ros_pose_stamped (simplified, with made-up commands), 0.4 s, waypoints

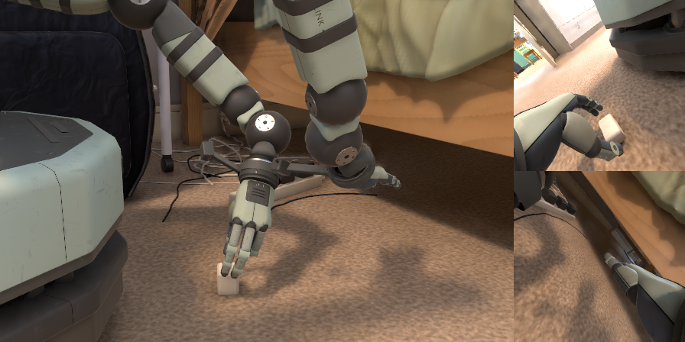R 601 -121 93, 22 11 -97, 85 46 24, 23, tips 46 87 62, 22 118 85, 4 129 86, -15 122 82. L 405 -70 48, -28 12 -95, 40 92 0, 61, tips 13 -3 104, 20 -77 105, 5 -76 105, -9 -34 55. Camera 69 -744 375, 47 84 -25, 87 -49 0
right_pose: {position: {x: 0.6010, y: -0.1210, z: 0.0926}, orientation: {x: 0.509, y: 0.852, z: 0.105, w: 0.064}}
right_gripper: {position: 0.0232}
right_thumb: {thumb_x: 0.0464, thumb_y: 0.0875, thumb_z: 0.0622}
right_index: {index_x: 0.0221, index_y: 0.1178, index_z: 0.0848}
right_middle: {middle_x: 0.0039, middle_y: 0.1288, middle_z: 0.0858}
right_ring: {ring_x: -0.0151, ring_y: 0.1216, ring_z: 0.0822}
left_pose: {position: {x: 0.4050, y: -0.0697, z: 0.0483}, orientation: {x: -0.201, y: -0.967, z: -0.031, w: 0.154}}
left_gripper: {position: 0.0610}
left_thumb: {thumb_x: 0.0125, thumb_y: -0.0029, thumb_z: 0.1044}
left_index: {index_x: 0.0198, index_y: -0.0770, index_z: 0.1055}
left_middle: {middle_x: 0.0055, middle_y: -0.0760, middle_z: 0.1049}
left_ring: {ring_x: -0.0086, ring_y: -0.0340, ring_z: 0.0553}

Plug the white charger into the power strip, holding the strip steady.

right_pose: {position: {x: 0.6008, y: -0.1210, z: 0.0925}, orientation: {x: 0.509, y: 0.852, z: 0.105, w: 0.064}}
right_thumb: {thumb_x: 0.0461, thumb_y: 0.0876, thumb_z: 0.0622}
right_index: {index_x: 0.0225, index_y: 0.1201, index_z: 0.0818}
right_middle: {middle_x: 0.0037, middle_y: 0.1280, middle_z: 0.0868}
left_pose: {position: {x: 0.4053, y: -0.0698, z: 0.0305}, orientation: {x: -0.206, y: -0.966, z: -0.032, w: 0.153}}
left_gripper: {position: 0.0564}
left_thumb: {thumb_x: 0.0127, thumb_y: -0.0046, thumb_z: 0.1045}
left_index: {index_x: 0.0199, index_y: -0.0743, index_z: 0.1054}
left_middle: {middle_x: 0.0055, middle_y: -0.0740, middle_z: 0.1049}
left_ring: {ring_x: -0.0086, ring_y: -0.0341, ring_z: 0.0552}
